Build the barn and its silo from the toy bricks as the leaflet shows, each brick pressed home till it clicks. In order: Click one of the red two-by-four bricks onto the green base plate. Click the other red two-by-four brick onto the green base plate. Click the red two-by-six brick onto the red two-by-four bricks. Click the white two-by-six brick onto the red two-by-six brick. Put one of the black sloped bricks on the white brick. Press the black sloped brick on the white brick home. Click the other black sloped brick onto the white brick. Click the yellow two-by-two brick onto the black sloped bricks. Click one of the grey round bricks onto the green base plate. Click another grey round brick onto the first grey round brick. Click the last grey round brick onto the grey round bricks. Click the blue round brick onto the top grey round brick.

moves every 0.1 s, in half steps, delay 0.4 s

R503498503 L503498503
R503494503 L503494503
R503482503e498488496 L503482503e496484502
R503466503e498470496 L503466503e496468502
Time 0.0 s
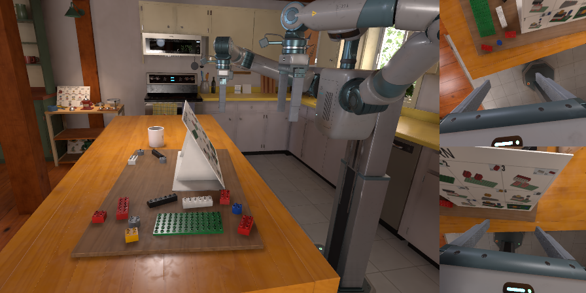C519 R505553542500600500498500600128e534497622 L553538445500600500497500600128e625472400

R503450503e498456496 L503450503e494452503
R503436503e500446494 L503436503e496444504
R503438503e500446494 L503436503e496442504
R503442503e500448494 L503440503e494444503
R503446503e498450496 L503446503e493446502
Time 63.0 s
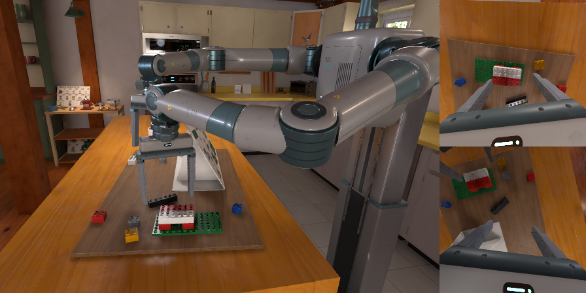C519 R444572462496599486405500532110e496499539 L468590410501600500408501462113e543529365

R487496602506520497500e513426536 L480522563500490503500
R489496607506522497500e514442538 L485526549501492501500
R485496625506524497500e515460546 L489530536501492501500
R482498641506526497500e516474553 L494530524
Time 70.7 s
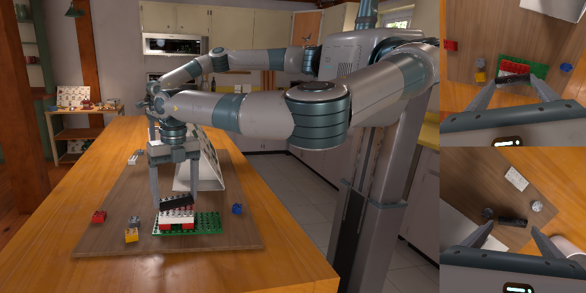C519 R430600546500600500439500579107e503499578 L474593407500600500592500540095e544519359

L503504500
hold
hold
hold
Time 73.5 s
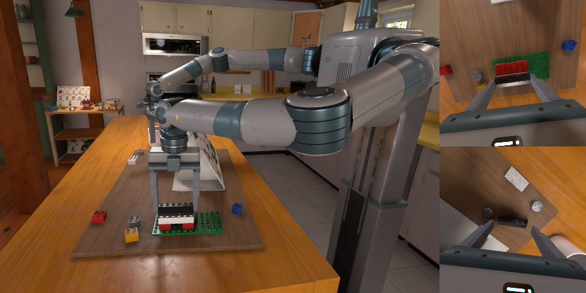C519 R430600546500600500439500579107e503499578 L474598407500600500599500510095e545522358

L503528500500500500500
L503538500
L503544500
L501544499
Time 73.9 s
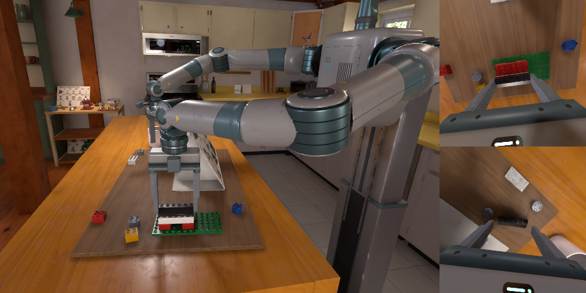C519 R430600546500600500439500579107e503499578 L474599407500600500599500510095e545522359

L503536497
L503518497e497502503
L503504497
L503500497
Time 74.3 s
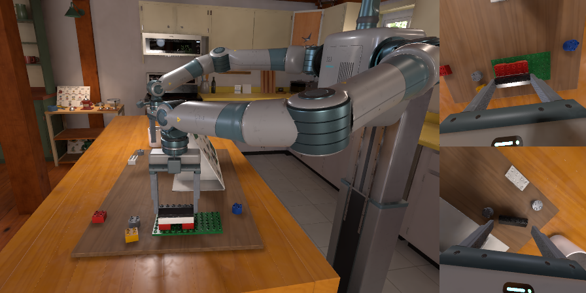C519 R430600546500600500439500579107e503500577 L474600407499600500599501510095e544523359

hold
hold
L506500500
hold
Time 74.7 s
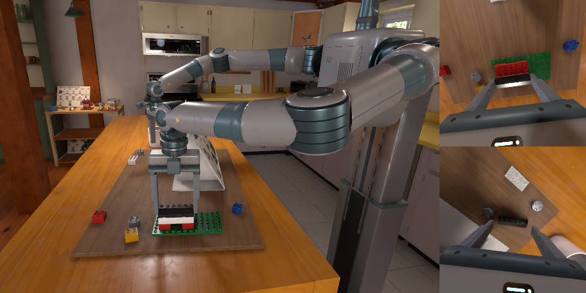C519 R430600546500600500439500579107e503500577 L474600407500600500599500510095e544522359

hold
hold
hold
hold
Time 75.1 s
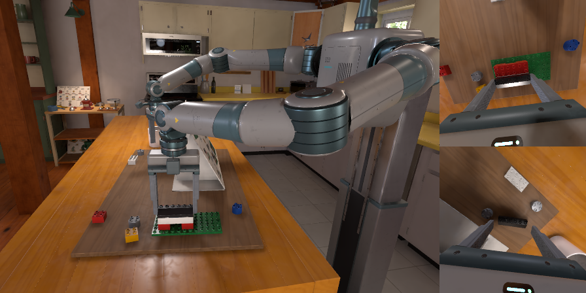C519 R430600546500600500439500579107e503499578 L474600407500600500599500510095e544522359

L503490500
L504480498
L503478497
L503484494
L503494494
L501498496
L501500499
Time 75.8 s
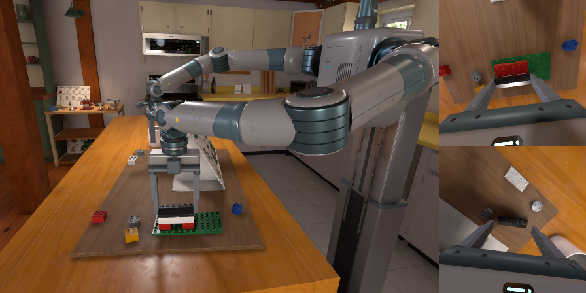C519 R430600546500600500439500579107e503499578 L474599407500600500599500510095e545521359

L503502500
L503504500
L503508500
L503518500
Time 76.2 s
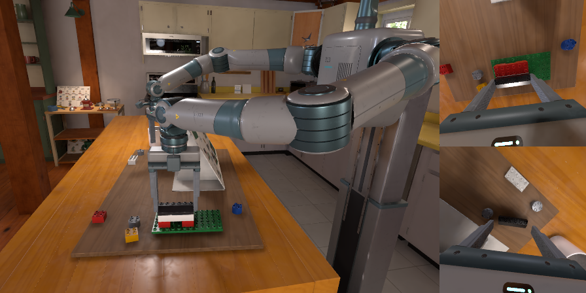C519 R430600546500600500439500579107e503499578 L474598406500600500599500510095e545521358

L503530500
L503532500
L503534500
L504536498
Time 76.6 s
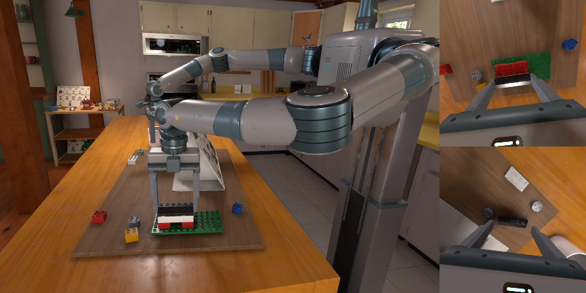C519 R430600546500600500439500579107e503499578 L474599406500600500599500510095e545521358

L504534498
L504518498
L504504498
L504500498
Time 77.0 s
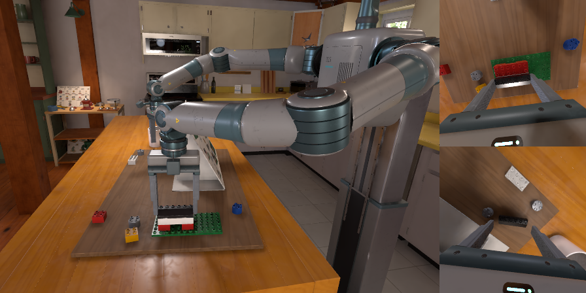C519 R430599546500600500439500579107e503499578 L474600406500600500599500510095e544522359

hold
hold
hold
hold
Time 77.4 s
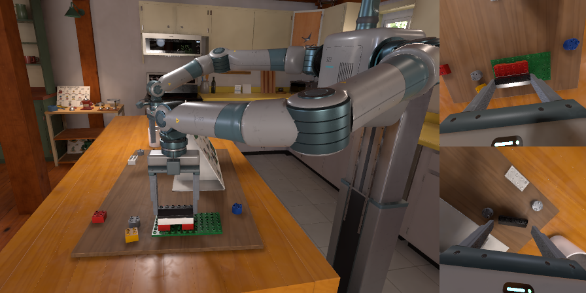C519 R430600546500600500439500579107e503500577 L474600406500600500599500510095e544522359

hold
hold
hold
hold
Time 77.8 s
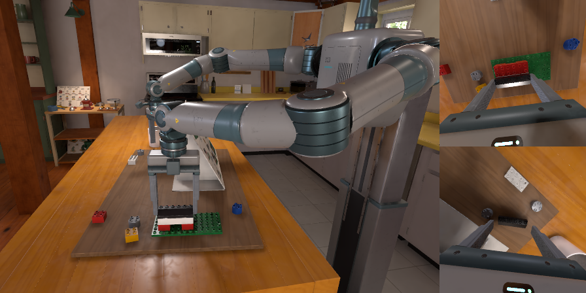C519 R430600546500600500439500579107e503499578 L474600406500600500599500510095e545522359

L503490500
L503480500
L503478497
L501484496
hold
L503498497
hold
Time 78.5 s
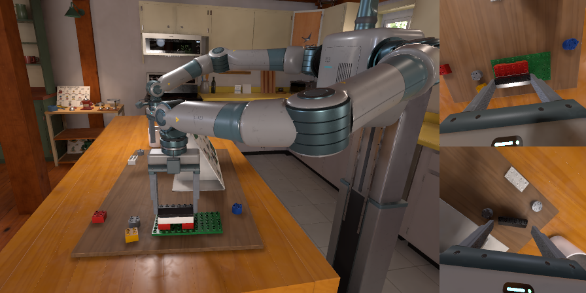C519 R430600546500600500439500579107e503499578 L474599406500600500599500510095e545522358

L504502498
L503504500
L503508500
L503516500
L503526500
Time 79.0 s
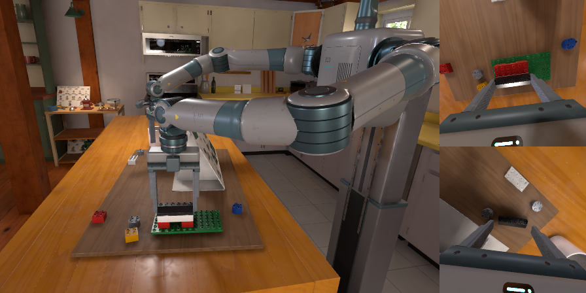C519 R430600546500600500439500579107e503499578 L474598405500600500599500510095e545521358

L503528500
L503530500
hold
L503528500
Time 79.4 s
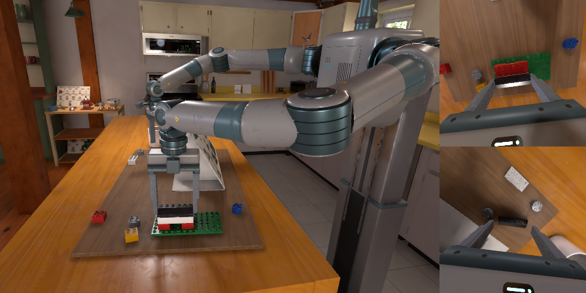C519 R430600546500600500439500579107e503499578 L474599405500600500599500510095e545522358

L503514500
L503500500e496492502
L504496498e497492500
hold
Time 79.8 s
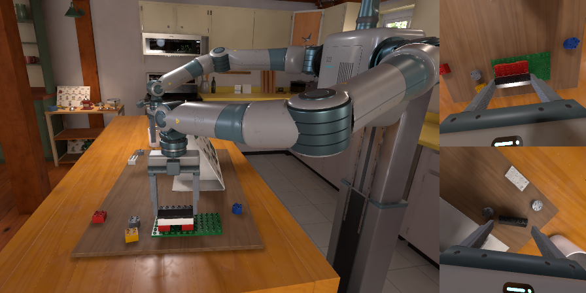C519 R430599546500600500439500579107e503500577 L474600405500600500599500510095e545523359

hold
hold
hold
L503496500
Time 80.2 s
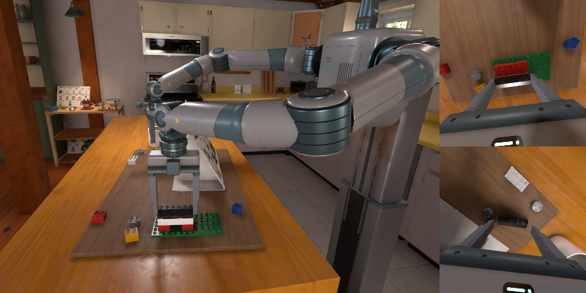C519 R430600546500600500439500579107e503500577 L474600405500600500599500510095e545522359

hold
hold
hold
hold
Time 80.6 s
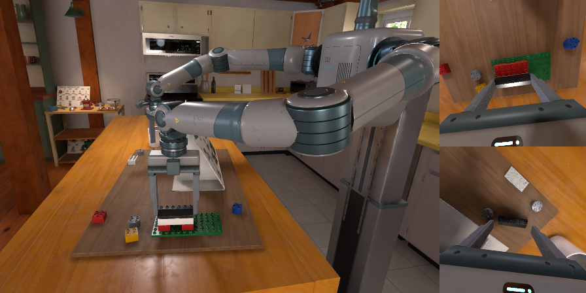C519 R430600546500600500439500579107e503499578 L474600405500600500599500510095e545522358

hold
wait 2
L503488500
L503480500
L503480497
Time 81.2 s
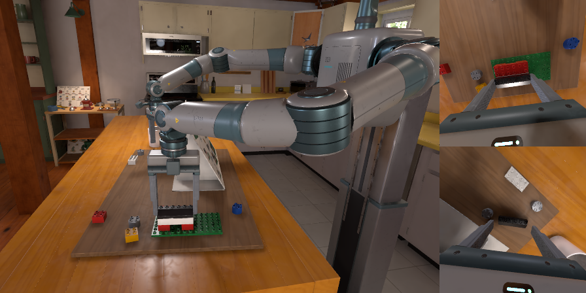C519 R430600546500600500439500579107e503499578 L474600405500600500599500510095e545522358

L503488494
hold
hold
L503500497
L504502498
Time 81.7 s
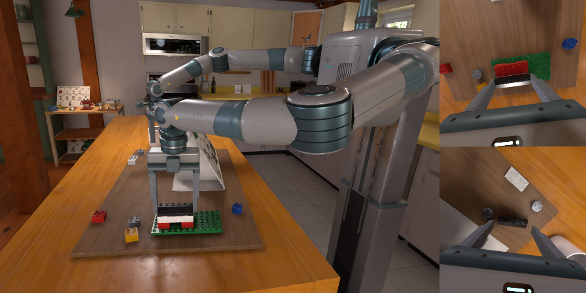C519 R430600546500600500439500579107e503499578 L474598405500600500599500510095e545521358

L503504500
L503508500
L503516500
L503526500
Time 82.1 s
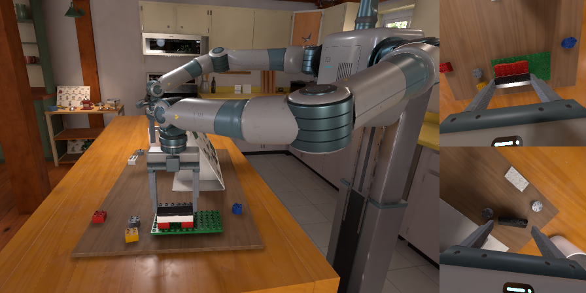C519 R430600546500600500439500579107e503499578 L474597405500600500599500510095e545520358

L503528500
L503528500
L503530500
L503528500
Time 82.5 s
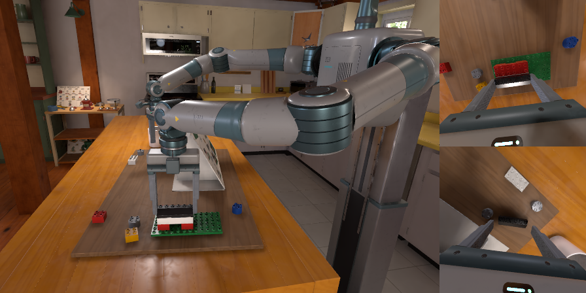C519 R430600546500600500439500579107e503499578 L474599405500600500599500510095e545521358

L503512500
L504498498
L504494498
hold
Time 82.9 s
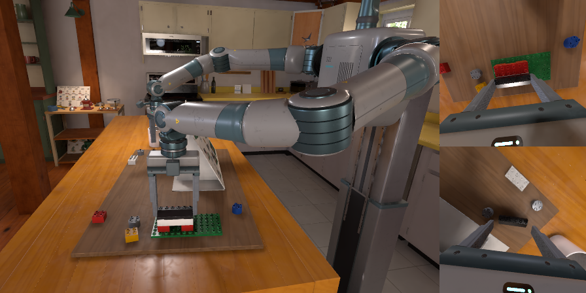C519 R430599546500600500439500579107e503500577 L474600405500600500599500510095e545522359

hold
hold
hold
hold
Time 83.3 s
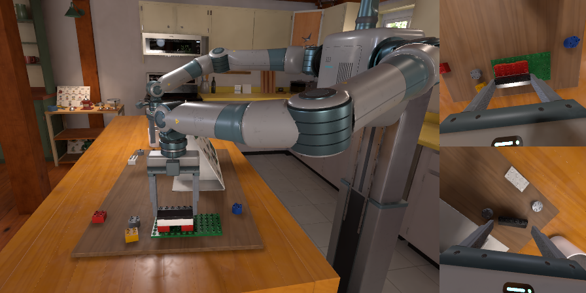C519 R429600546500600500439500579107e503500577 L474600405500600500599500510095e545522358

hold
hold
hold
hold
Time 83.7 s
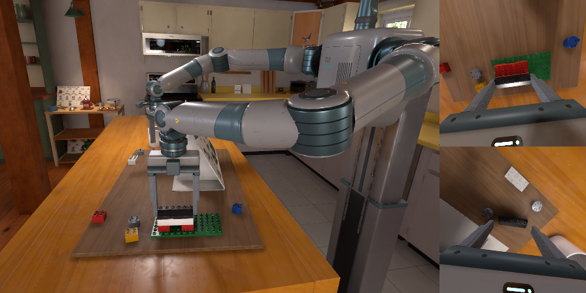C519 R430600546500600500439500579107e503499578 L474600405500600500599500510095e545522358

hold
hold
hold
hold
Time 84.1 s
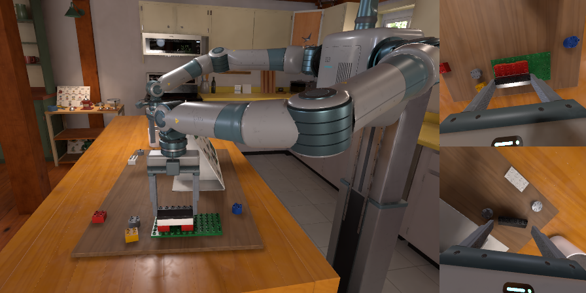C519 R430600546500600500439500579107e503499578 L474600405500600500599500510095e545522358

L503488500
L503480500
L503480497
L504488496
L504496496
hold
L503500497
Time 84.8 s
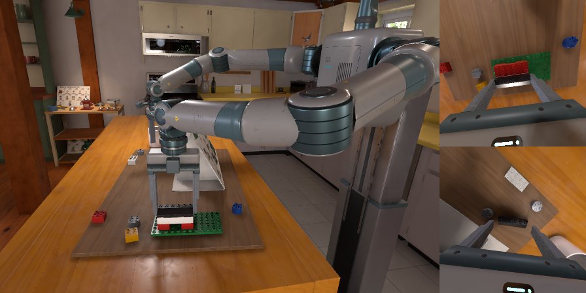C519 R430600546500600500439500579107e503499578 L474598405500600500599500510095e545521358

L503502500
L503504500
L503508500
L503516500
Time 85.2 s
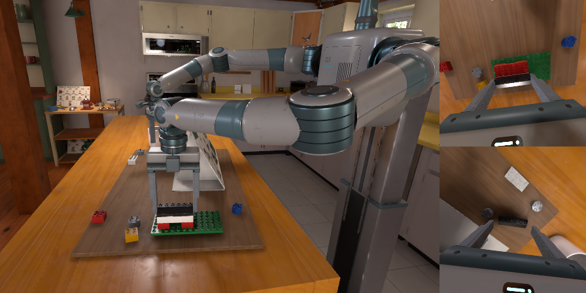C519 R430600546500600500439500579107e503499578 L474597404500600500599500510095e546521357

L503526500
L503528500
L503528500
hold
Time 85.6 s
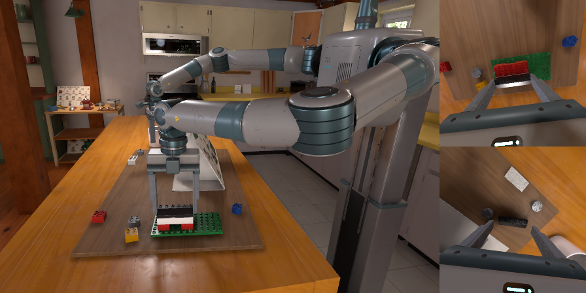C519 R430600546500600500439500579107e503499578 L474599404500600500599500510095e546521357

L503526500
L503512500
L504498498
L504494498
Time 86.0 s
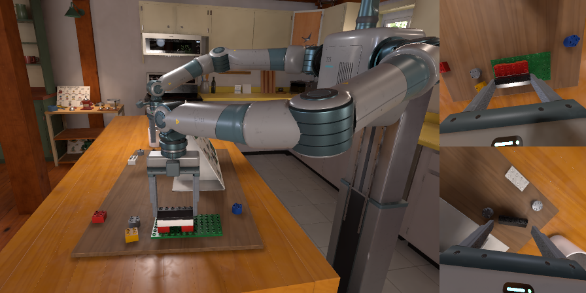C519 R430599546500600500439500579107e503499578 L474600404500600500599500510095e545523358

Le496492502
hold
hold
hold
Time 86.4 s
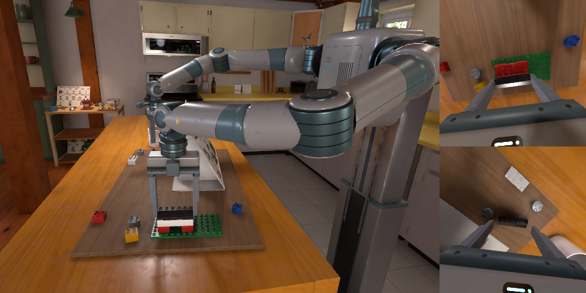C519 R430600546500600500439500579107e503500577 L474600404500600500599500510095e545523358

L503496500
hold
hold
hold
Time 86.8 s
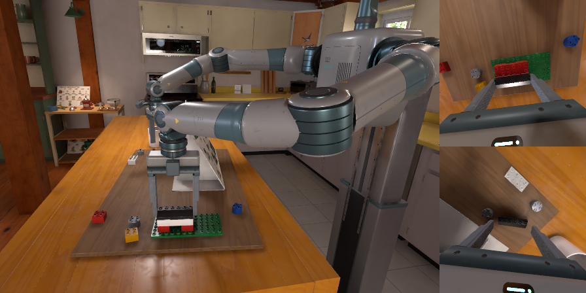C519 R430600546500600500439500579107e503499578 L474600404500600500599500510095e545521357

hold
hold
hold
hold
L503488500
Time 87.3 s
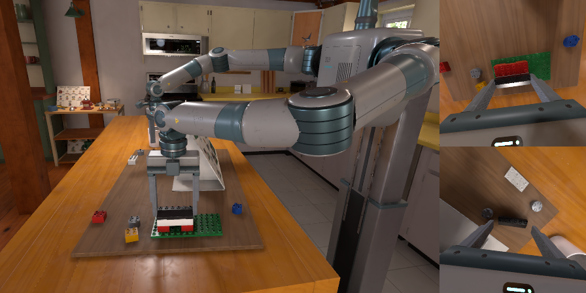C519 R430600546500600500439500579107e503499578 L474600404500600500599500510095e545521357

L503480500
L503480497
L501488496
L501496496
hold
L503500500
